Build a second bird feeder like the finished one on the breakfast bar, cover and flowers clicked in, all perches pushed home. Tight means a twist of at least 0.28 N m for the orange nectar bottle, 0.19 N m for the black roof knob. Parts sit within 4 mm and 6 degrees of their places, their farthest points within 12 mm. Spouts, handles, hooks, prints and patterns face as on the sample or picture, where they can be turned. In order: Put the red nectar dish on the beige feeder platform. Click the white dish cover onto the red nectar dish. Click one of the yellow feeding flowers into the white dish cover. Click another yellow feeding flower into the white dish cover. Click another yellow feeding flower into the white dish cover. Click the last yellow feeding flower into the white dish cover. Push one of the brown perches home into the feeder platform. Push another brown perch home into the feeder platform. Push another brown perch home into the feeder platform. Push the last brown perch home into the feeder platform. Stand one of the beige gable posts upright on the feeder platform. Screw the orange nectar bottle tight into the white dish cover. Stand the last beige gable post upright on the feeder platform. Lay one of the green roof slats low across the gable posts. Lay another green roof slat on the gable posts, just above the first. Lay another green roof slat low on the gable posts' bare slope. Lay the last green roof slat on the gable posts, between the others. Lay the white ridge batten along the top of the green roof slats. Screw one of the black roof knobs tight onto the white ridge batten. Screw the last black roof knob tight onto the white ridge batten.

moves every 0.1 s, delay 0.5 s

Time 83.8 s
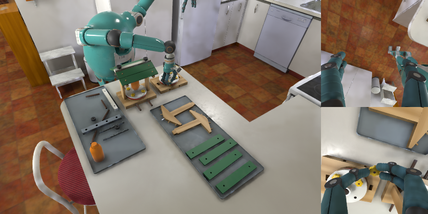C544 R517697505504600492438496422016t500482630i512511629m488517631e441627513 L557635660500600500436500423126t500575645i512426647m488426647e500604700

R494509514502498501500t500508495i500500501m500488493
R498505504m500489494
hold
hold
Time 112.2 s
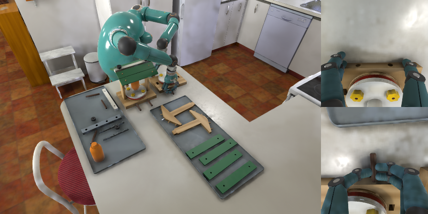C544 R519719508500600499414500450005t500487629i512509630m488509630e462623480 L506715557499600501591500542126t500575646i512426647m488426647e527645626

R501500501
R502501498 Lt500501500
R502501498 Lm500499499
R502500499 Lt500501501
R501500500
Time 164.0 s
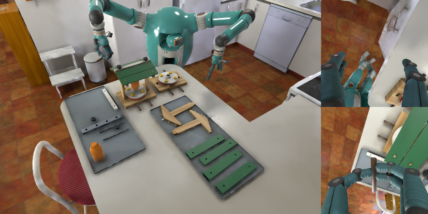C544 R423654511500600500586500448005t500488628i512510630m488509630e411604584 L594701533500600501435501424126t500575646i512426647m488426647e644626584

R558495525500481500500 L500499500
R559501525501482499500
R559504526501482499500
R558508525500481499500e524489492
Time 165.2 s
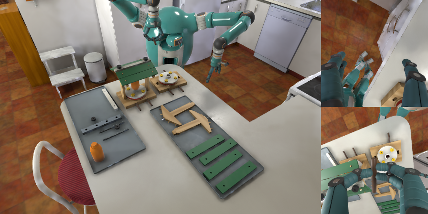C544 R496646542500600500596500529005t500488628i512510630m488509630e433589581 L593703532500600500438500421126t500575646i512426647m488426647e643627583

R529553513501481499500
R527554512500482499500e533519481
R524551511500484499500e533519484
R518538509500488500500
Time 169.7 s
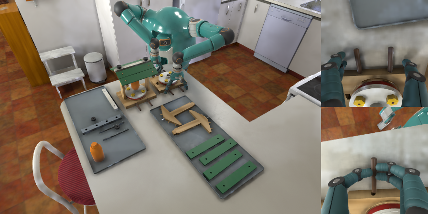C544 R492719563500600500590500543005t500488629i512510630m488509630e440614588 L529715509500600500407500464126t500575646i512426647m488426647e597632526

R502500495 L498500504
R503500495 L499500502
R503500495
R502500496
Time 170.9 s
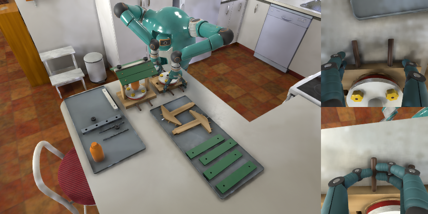C544 R493719558501600498588500547004t500488629i512510630m488509630e440616587 L527715513500600500407500463126t500575646i512426647m488426647e596632526

R506500489
R507500485
R508500484
R507500485 Lt500499500
R506500486
R506500488 Lt500500499
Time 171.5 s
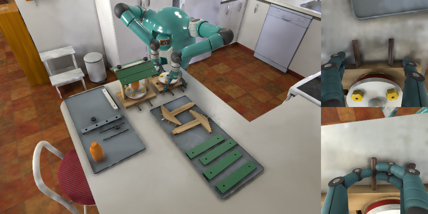C544 R494719557501600499588500547004t500488629i512510630m488509630e440617587 L527715513500600500407500462126t500576646i512426647m488426647e596632526

R505499490t500517488m500485491
hold
R503499494
R502499496
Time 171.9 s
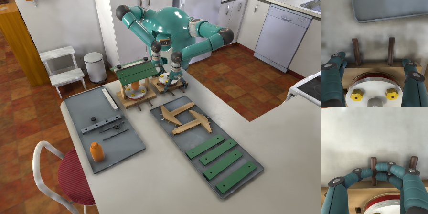C544 R496719552500600499588500547004t500488629i512510630m488509630e443619585 L528715512500600499408500461126t500575646i512426647m488426647e596632526

R500499500 Lm500502500
R498499504 Lt500502500
R498500504
R499500502 Lm500501501
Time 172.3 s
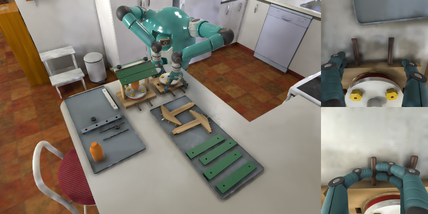C544 R496719551500600499588500547004t500488628i512510630m488509630e443620585 L528715511501600499408500460126t500574645i512426647m488425646e597632526

hold
R500500500
hold
hold
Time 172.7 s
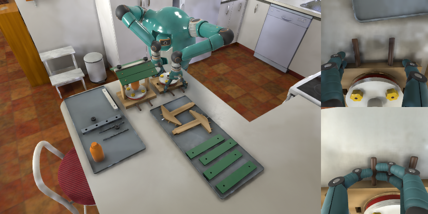C544 R495719553501600498588500547004t500488628i512510630m488509630e442619585 L528715512500600500408500461126t500575645i512426647m488426646e596632526

Rt500513492i500489494m500489494 L500494499t500495500i500504500m500504500
Rt500504497i500496498m500496498 L502487494500502500500t500487500i500512500m500512500
Rt500499500i500501500m500501500 L504480484500508500500i500512500
Rt500498500i500502500m500502500 L506479473500515500500t500490499i500511499m500510499
Rt500497500i500503500m500503500 L506484462500526500500t500493499i500511499m500510499
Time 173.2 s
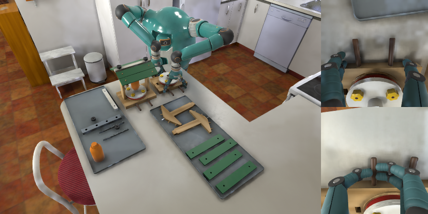C544 R495719554501600498588500547004t500488629i512510630m488509630e442618586 L527715513500600500407500462126t500576645i512426647m488426647e596632526

R499499500t500496500i500504500m500504500 L505491453500535500500t500494500i500511500m500510500e491501496
R498494500t500492501i500508500m500509500 L504495449500541500500t500494500i500513500m500511500e486503494
R496486501t500494500 L504494447499543500500t500494500i500513500m500512500
R485476505t500497500 L505494447499544500500t500492500i500512500m500511500
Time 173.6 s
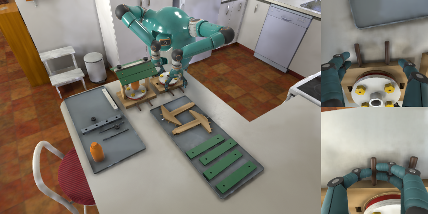C544 R495719553501600498588500547008t500486629i512511630m488510631e442618586 L529709508500600500405500470109t500564646i512438647m488438647e597631527

R471471511m500502500 L506496448500543500500t500492500i500512500m500512500
R457469516501501500500 L504498451499540500500t500491500i500511500m500512500
R448470521501502500500 L503501457499536500500t500491500i500505500m500506500
R445470525 L503504472499525500500t500491500i500505500m500505500
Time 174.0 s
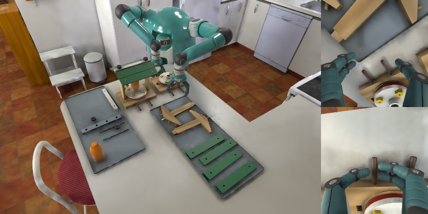C544 R495717553501600499588500547019t500480629i512517630m488516631e442618586 L531704488500600501402500521089t500556645i512451646m488450647e594631525

R446469526500501501500 L502505486499513500500t500491500m500504500
R448468527501502501500e463484554 L501504494t500495500i500504500m500505500
R447466526 L501502498499501500500t500482497i500515497m500516497
R446466523 L500500500t500495500i500501500m500501500
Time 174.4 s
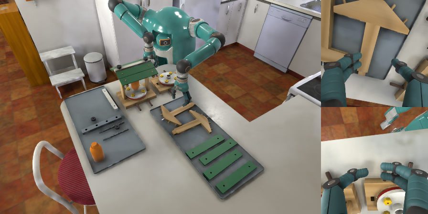C544 R481705559501600499589500546024t500479629i512520630m488520631e430610595 L533703467500600501432499573065t500547645i512465646m488464647e584636522

R446465520500501501500 Lt500490499i500505499m500505499
R446464516500502501500 Lt500504501i500493501m500493501
R444464513
R444464513501501501500e490505540
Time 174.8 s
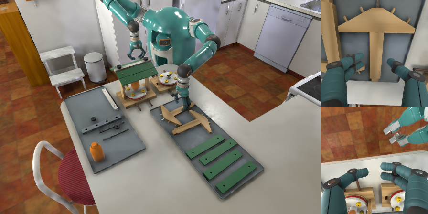C544 R457691570501600499590500544024t500479629i512520630m488520631e412602616 L533705461500600501446499584052t500538645i512469646m488468647e578640520

R445464515501502501500e493505537
R447464521e495506536
R451465527501501501500
R456464535501501501500
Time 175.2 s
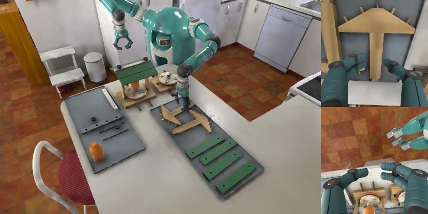C544 R434676579501600498591500542024t500479629i512520630m488520631e400602641 L533704461500600500446500584041t500530645i512472646m488472646e578640520

R463465541501502501500
R468466545
R473469543501501501500
R481478532
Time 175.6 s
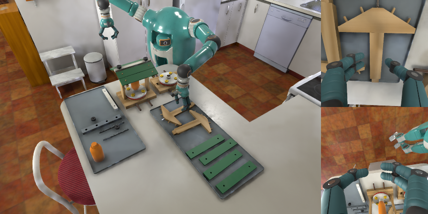C544 R411661587501600499591500541024t500479629i512520630m488520631e396605659 L533705461500600500446500584047t500533645i512469646m488468647e578640520

R489487520501501501500
R495494509
hold
hold
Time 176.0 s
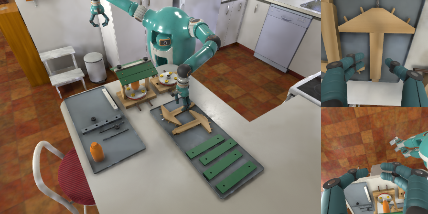C544 R396646605501600499592500539024t500479629i512520630m488520631e395611675 L533704461500600500446500584047t500533645i512469646m488468647e578640520

L500500500
hold
hold
L500504501
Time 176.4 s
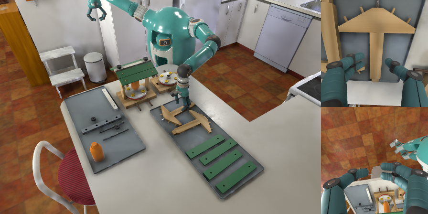C544 R391641613500600500592500538024t500479629i512520630m488520631e395614681 L533704461500600500446500584047t500533645i512469646m488468647e578640520

L500508502500499499500
L501513503500498499500
L501517504500498500500
L501518503
L501514501
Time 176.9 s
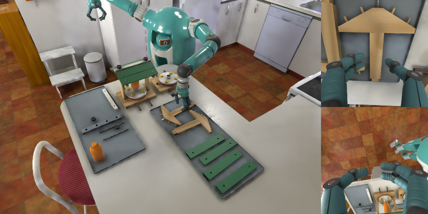C544 R391641613500600500592500538024t500479629i512520630m488520631e395614680 L533704461500600500446500584047t500533645i512469646m488468647e578640520

L500509500
L500505500
hold
hold
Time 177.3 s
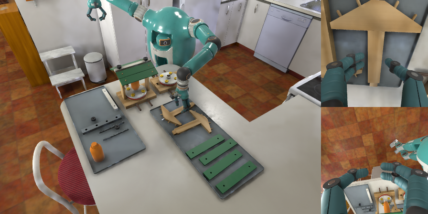C544 R391641613500600500592500538024t500479629i512520630m488520631e395614680 L534711462500600500444500583047t500533645i512469646m488468647e579642520

hold
Lt500492500i500508500m500508500
Lt500489500i500511500m500512500
Lt500489500i500511500
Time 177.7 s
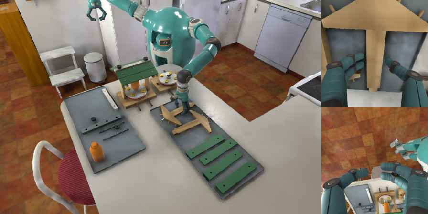C544 R391641613500600500592500538024t500479629i512520630m488520631e395614680 L534714462500600500444500583047t500533645i512469646m488468647e579644520

Lt500493498i500505499m500505498
Lt500482493i500512496m500513495
Lt500471486i500521491m500521491
Lt500470486i500523491m500523491
R500500500 Lt500469486i500525491m500525491
hold
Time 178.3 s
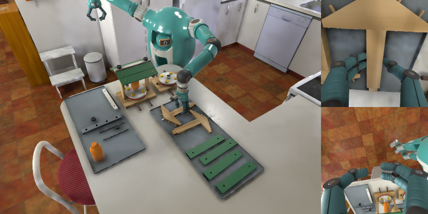C544 R391641613500600500592500538024t500479629i512520630m488520631e395614680 L534714462500600500444500583034t500526646i512475647m488476647e579644520

hold
L500493501500499500500
L499484502501497500500
L498471505503491501500
L498461508505484501500e499480503
L497454513508475501500
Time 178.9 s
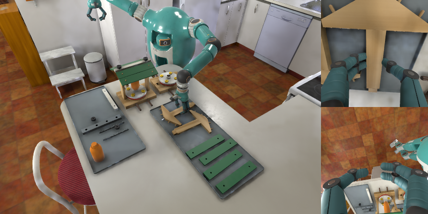C544 R391641613500600500592500538024t500479629i512520630m488520631e395614680 L534714462500600500444500583031t500524645i512476646m488476646e579644520

L495452518510468501500
L494456520512464500500
L494459520513463500500
L494464520514463498500
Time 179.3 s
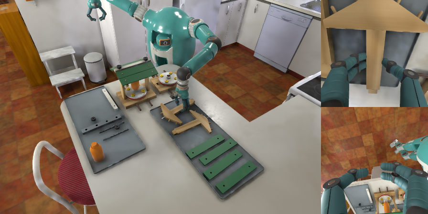C544 R391641613500600500592500538024t500479629i512520630m488520631e395614680 L533708464500600502439498579031t500524645i512476646m488476646e580641520

L495467519515463497500
L494469519515463495500
L494471519516464494500
L494473519517465493500
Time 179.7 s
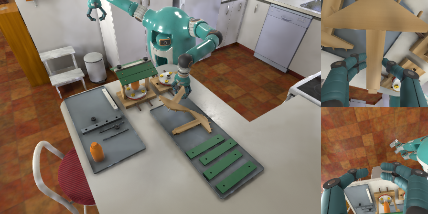C544 R391641613500600500592500538024t500479629i512520630m488520631e395614680 L531688471495599515411489544031t500524645i512476646m488476646e579632521

L494474518518465492500e499490503
L494476517518466490500
L494477517519467489500
L494479517520468488500
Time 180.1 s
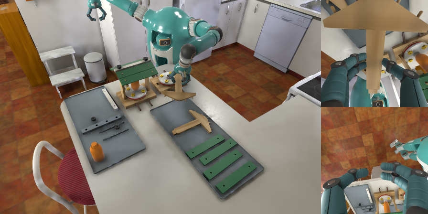C544 R391641613500600500592500538024t500479629i512520630m488520631e395614680 L529673480486594531401489489031t500524645i512476646m488476646e579627522

L494480516521469487500
L494482515522470486500
L494483514522471485500
L495485513523471484500
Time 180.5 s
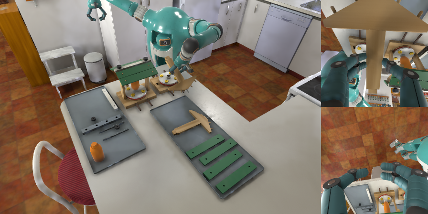C544 R391641613500600500592500538024t500479629i512520630m488520631e395614680 L526662488477586545420510441031t500524645i512476646m488476646e579624524

L495486513524473483500
L495488512525474482500e504496503
L495490511525475482500
L496492510526477481500
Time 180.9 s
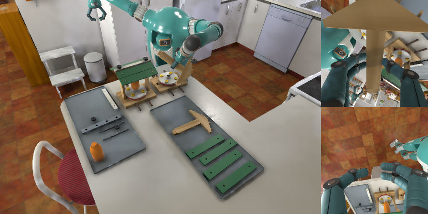C544 R391641613500600500592500538024t500479629i512520630m488520631e395614680 L523653495469576558457543421031t500524645i512476646m488476646e579622524

L496494509527479480500
L497497508528480479500
L497498508528480479500
L498500507528482479500
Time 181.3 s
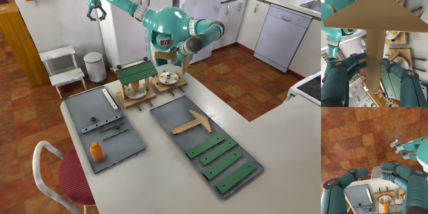C544 R391641613500600500592500538024t500479629i512520630m488520631e395614680 L521647501461562568503575433031t500524645i512476646m488476646e581621525

L498502506529484479500i500526490
L499506504530486478500e503504499
L499509503531488478500e502504500
L499513503531489478500
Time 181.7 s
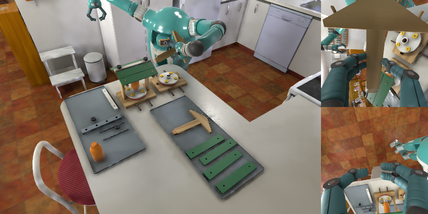C544 R391641613500600500592500538024t500479629i512520630m488520631e395614680 L519644505453546575543586474031t500524645i512476646m488476646e583621525

L500519503531491478500
L501525501531493479500
L501527500529494480500
L501522500521496485500
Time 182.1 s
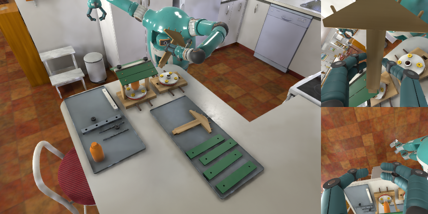C544 R391641613500600500592500538024t500479629i512520630m488520631e395614680 L518644508447529579569569521031t500524645i512476646m488476646e586623525

L501514501512498491500
L501507501505499496500
hold
hold
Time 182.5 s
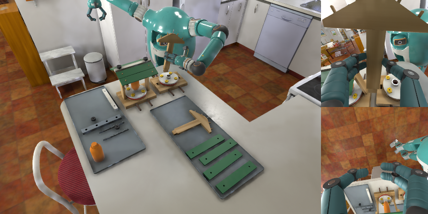C544 R391641613500600500592500538024t500479629i512520630m488520631e395614680 L517652509442509581580526554031t500524645i512476646m488476646e587628524

hold
B500499502
B501497504
B502494507
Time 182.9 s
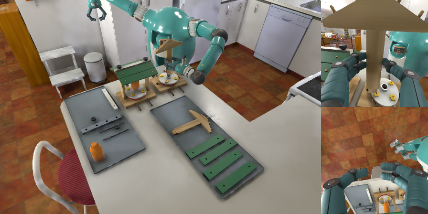C544 R391641613500600500592500538024t500479629i512520630m488520631e395614680 L518658509439501580580501561031t500524645i512476646m488476646e587632523

B503492510
B504490513
B506488516
B506485519
B507483521
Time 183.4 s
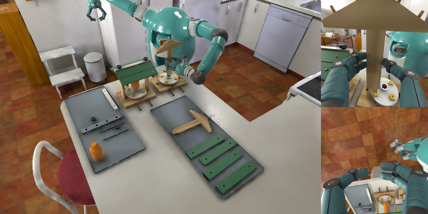C544 R391641613500600500592500539024t500479629i512520630m488520631e394614680 L518658509439501579579501561031t500524645i512476646m488476646e587632524

B508482523
B509480526
B509478529
B510475532
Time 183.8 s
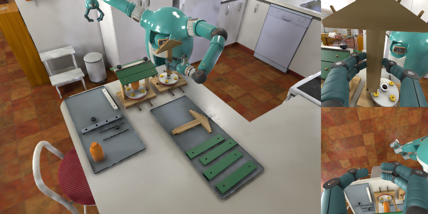C544 R388641608500600500591500542024t500479629i512520630m488520631e388614676 L518658509436501577577501564031t500524645i512476646m488476646e587632527

B511473534
B512472536
B513471538
B514469540
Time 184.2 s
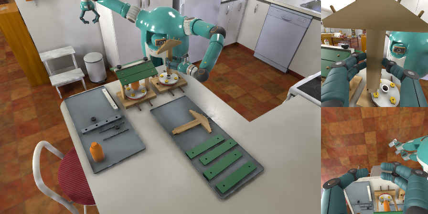C544 R381641600500600500588500548024t500479629i512520630m488520631e377614667 L519658510431502572572501569031t500524645i512476646m488476646e586632532

B514468542
B515467544
B515465545
B516464546
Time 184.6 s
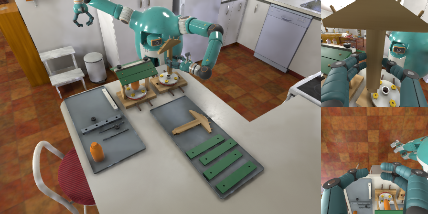C544 R374641588500600500582500557024t500479629i512520630m488520631e363614654 L519658512424502565565501576031t500524645i512476646m488476646e584632541

B516463548
B517463549
B517462550
B517461551
